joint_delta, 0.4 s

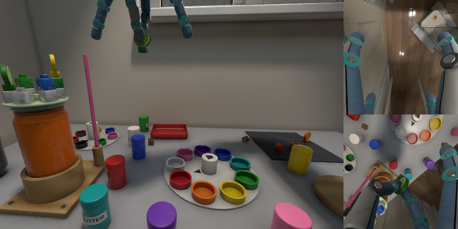R joints 101 67 -66 112 114 -100 -61, 392 -215 291, 1 -1 -100, -66 75 -1, 0, tips 0 -7 122, 76 0 122, 0 6 122, -78 0 121. L joints 96 71 -52 107 -64 113 -25, 389 266 341, 0 0 -100, 0 -100 0, 126, tips 0 73 123, 73 0 123, 0 -73 123, -73 0 123. Torso joints 395. Base. Head -42 16. Camera 147 -63 233, 71 -64 -28, -67 -74 0

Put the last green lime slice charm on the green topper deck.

R532315482344457497462500t500520486i500500500m500473477r500500500 L499501500501500499500500 B500500500
